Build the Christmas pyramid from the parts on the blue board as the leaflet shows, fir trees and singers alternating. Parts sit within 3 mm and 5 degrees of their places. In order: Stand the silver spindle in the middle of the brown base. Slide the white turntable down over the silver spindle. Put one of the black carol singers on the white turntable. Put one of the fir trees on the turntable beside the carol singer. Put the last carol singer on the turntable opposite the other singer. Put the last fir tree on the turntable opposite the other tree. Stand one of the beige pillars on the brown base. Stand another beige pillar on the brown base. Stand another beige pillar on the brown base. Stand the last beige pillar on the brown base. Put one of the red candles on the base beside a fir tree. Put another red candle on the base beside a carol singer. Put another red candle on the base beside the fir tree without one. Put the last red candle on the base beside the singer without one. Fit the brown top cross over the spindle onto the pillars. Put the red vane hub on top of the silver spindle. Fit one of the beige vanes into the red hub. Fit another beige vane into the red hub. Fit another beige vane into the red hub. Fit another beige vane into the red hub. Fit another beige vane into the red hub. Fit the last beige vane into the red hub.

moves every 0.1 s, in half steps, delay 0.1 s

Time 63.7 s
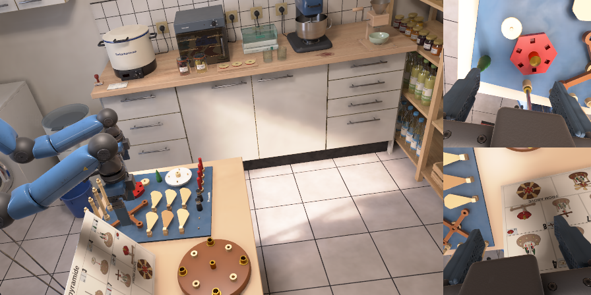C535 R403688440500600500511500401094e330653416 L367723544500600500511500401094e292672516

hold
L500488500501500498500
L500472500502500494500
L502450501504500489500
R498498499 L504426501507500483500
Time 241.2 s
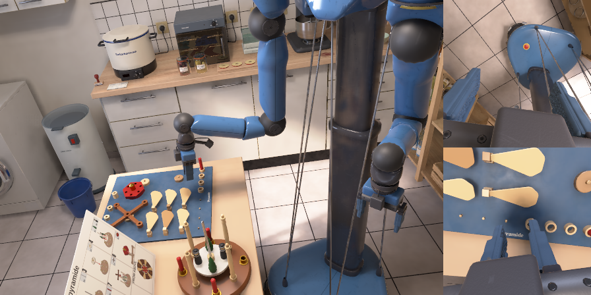C535 R434726523487599495470501595032e520683532 L582715431500600500424500565094e625673497

R521506599500504504500
R521506599499504506500
R521504595500504504500
R520504588500502504500
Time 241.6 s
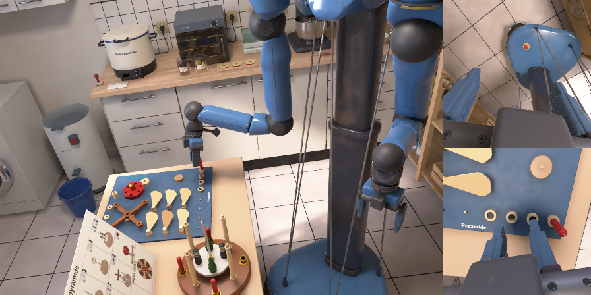C535 R439728545483598495472501596032e526683530 L582715431500600500424500565094e625673497

R515504570500502504500
R509504548
R505502524
hold
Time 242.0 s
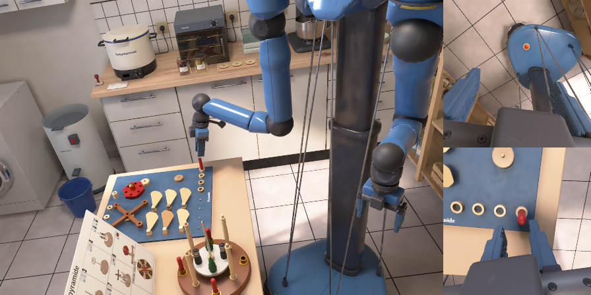C535 R443729561480598494474501596032e525683529 L582715431500600500424500565094e625673497

hold
hold
R496512498
R494528499
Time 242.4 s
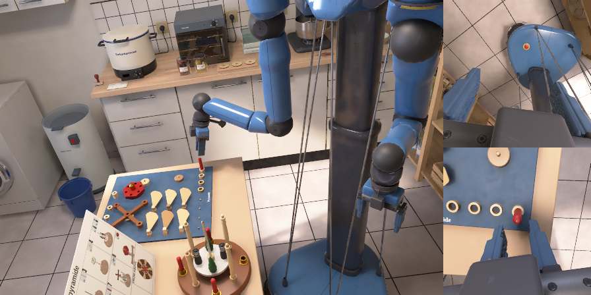C535 R443729561480598495474500597032e525683529 L582715431500600500424500565094e625673497

R492536499
R491538496
R493534497
R494526499
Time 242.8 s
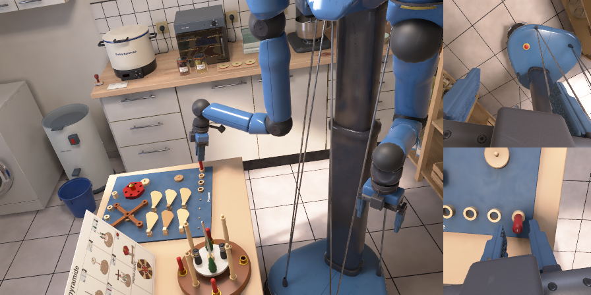C535 R441736561481598495474500596032e525683529 L582715431500600500424500565094e625673497

R497514501
R500504500
hold
R500500500500500500468
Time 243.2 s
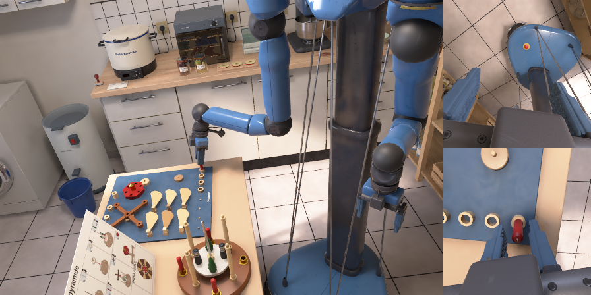C535 R441740561480598495474500597032e524683530 L582715431500600500424500565094e625673497

hold
hold
hold
hold
hold
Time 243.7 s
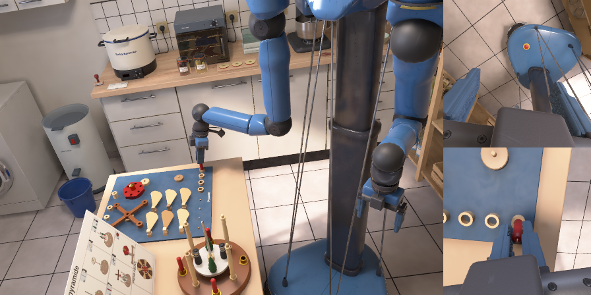C535 R440740561480598495474500597013e524683530 L582715431500600500424500565094e625673497

hold
hold
R500482500
R499466497
R495462491
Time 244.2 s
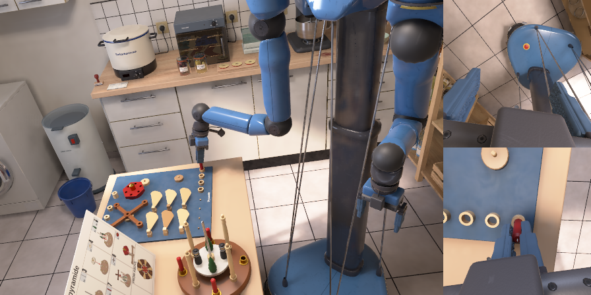C535 R440738561480598495474500597013e524683530 L582715431500600500424500565094e625673497

R490466484
R476472465500498500500
R465476442
R463476422
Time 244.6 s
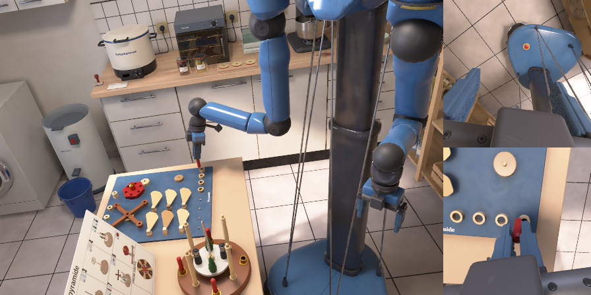C535 R438731556480598495473500596013e523683530 L582715431500600500424500565094e625673497

R472474411499498502500
R500470408
R531468411498498499500
R551468416498498499500
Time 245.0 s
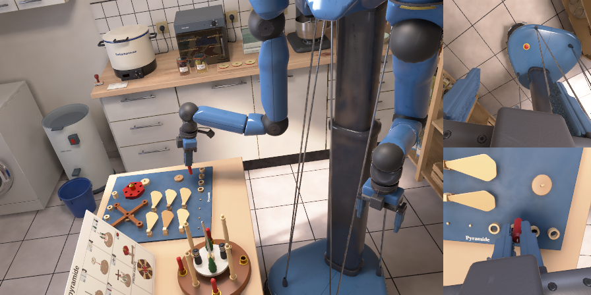C535 R433725538480598495472499596013e522683531 L582715431500600500424500565094e625673497

R558470419497496501500
R560472420
R560472420498498499500
R559474417
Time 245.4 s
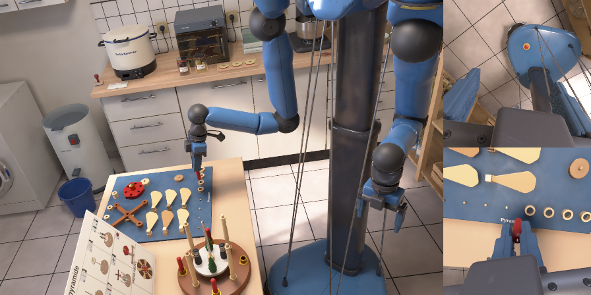C535 R445718519480598494471499596013e533683533 L583715431500600500424500565094e625673497

R559476417498498499500
R561482418
R563492419499496497500
R562502416
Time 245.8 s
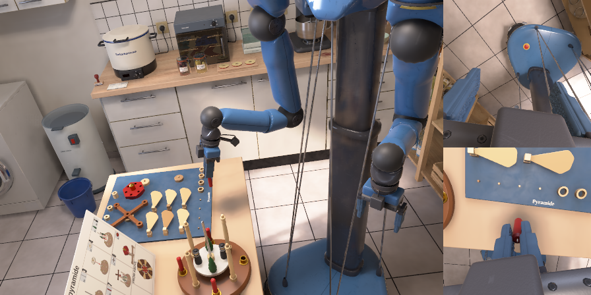C535 R458713501480598494470500595013e536682540 L582715431500600500424500565094e625673497

R562510416498498499500
R559516417
R559522417498498499500
R559526417
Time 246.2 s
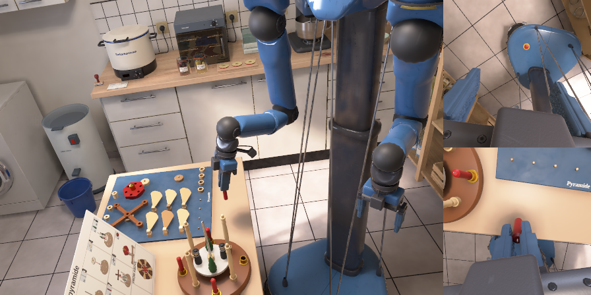C535 R471715482480598494468500595013e531682545 L582715431500600500424500565094e625673497

R559526417499496497500
R556526415
R548526412
R529528406500498500500
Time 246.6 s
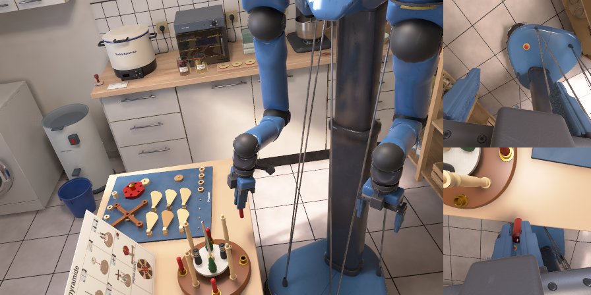C535 R484720464480598493466500594013e523683540 L582715431500600500424500565094e625673497

R507528402
R483528407498498499500
R467524417
R466516439498498499500
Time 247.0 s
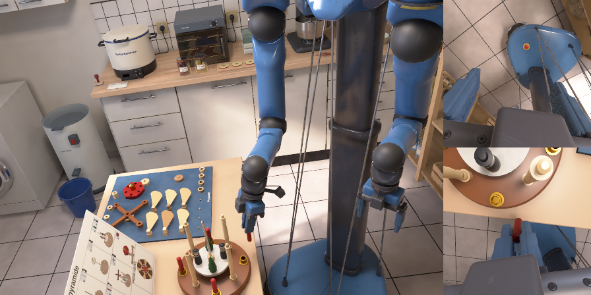C535 R486727443480598493465500594013e518683523 L582715431500600500424500565094e625673497

R474510460
R486506483
R495500496
hold
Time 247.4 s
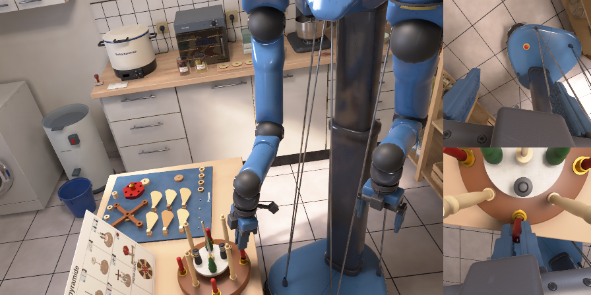C535 R481730433481598493464500593013e515681514 L582715431500600500424500565094e625673497

hold
R501502503
R501504503503500499500
R501508503
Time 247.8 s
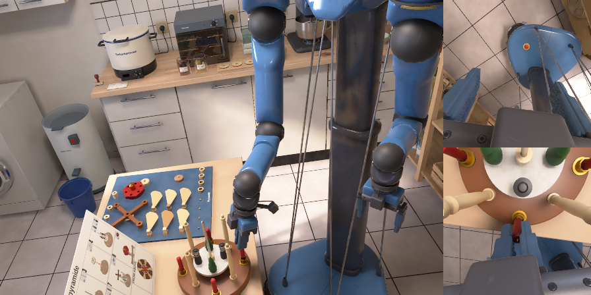C535 R481729433481598492464500593013e515682514 L582715431500600500424500565094e625673497

R500514500
R500518500
R500518500
R501520503
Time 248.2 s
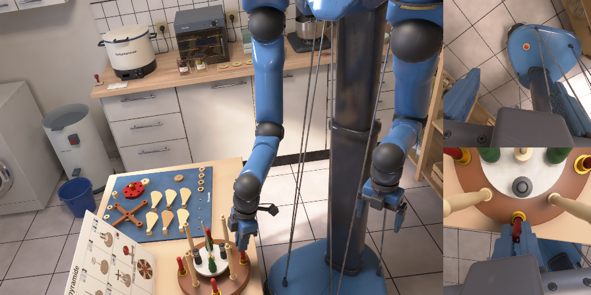C535 R481732433481598493464499593013e515681514 L582715431500600500424500565094e625673497

R501522503
R501518503
hold
hold
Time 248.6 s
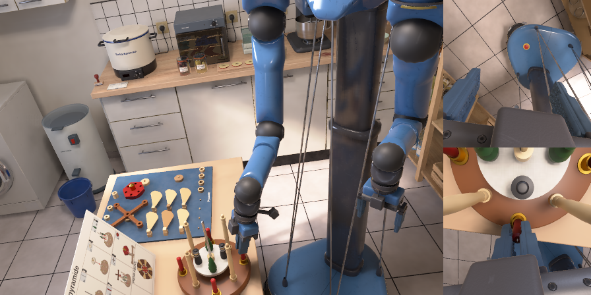C535 R481735434481598493464500593013e515682514 L582715431500600500424500565094e625673497

hold
R502506501501500498512
hold
hold
R500502500
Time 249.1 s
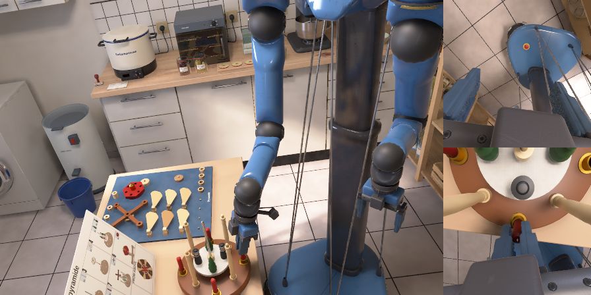C535 R481736434481598493464500593019e515682514 L582715431500600500424500565094e625673497

hold
hold
R504482502
R507464503
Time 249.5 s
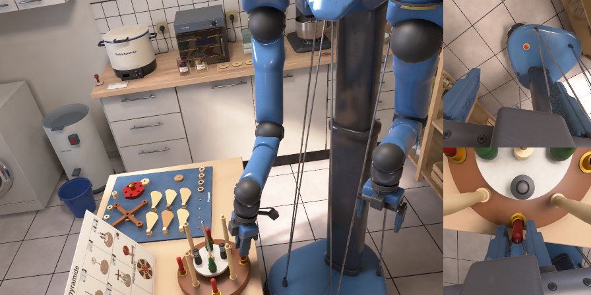C535 R481736434482598493464500593025e515682514 L582715431500600500424500565094e625673497

R508458506
R507458508500498500508
R505462522499498502500
R503470541498496504500
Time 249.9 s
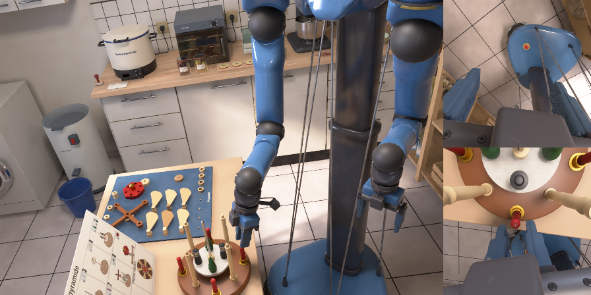C535 R483727435481598493464500593025e515682515 L582715431500600500424500565094e625673497

R498476567498494504500
R489478587498492505500
R470486592497490507500
R449496584497490507500
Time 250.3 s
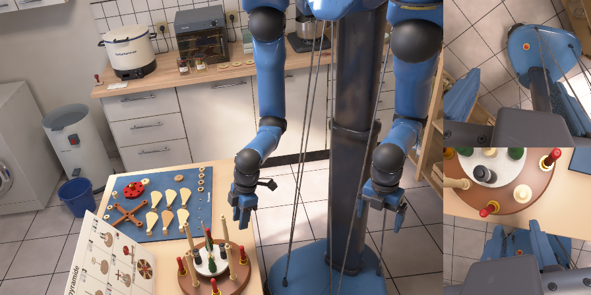C535 R481721451478597489459501591033e519683528 L582715431500600500424500565094e625673497

R429508569497490507500
R416516554497490507500
R409518547498492505500
R407518546498492505500
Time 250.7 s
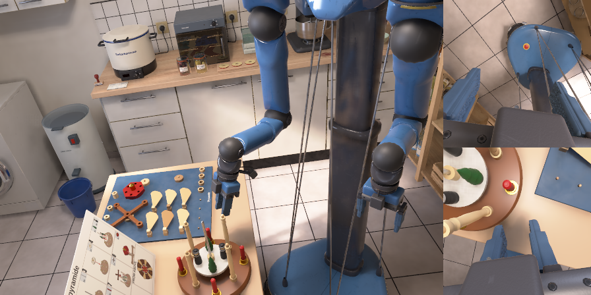C535 R465723466475596485452501587033e525683539 L582715431500600500424500565094e625673497

R406518548497492507500
R408520549497492507500
R407520546497490507500
R407518546497490507500
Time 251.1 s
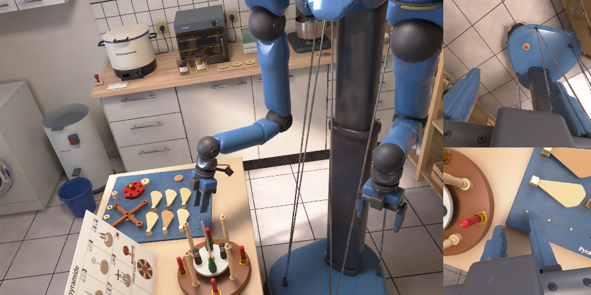C535 R445727477472594480446502584033e525683536 L582715431500600500424500565094e625673497

R406518548497492507500
R404518547497492507500
R407518546497492507500
R407518546497492507500
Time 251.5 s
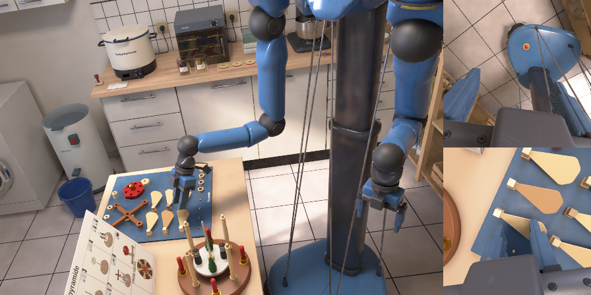C535 R424732487469592475440501580033e518683531 L582715431500600500424500565094e625673497

R409518547496490505500
R408518549496490505500
R408516549497492507500
R409516547497492507500
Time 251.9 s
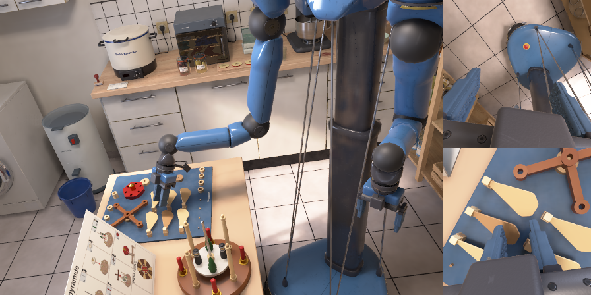C535 R404736498467590470434501575033e504682528 L582715431500600500424500565094e625673497

R411516546498492505500
R419514543498492505500
R439510534498494505500
R459508523
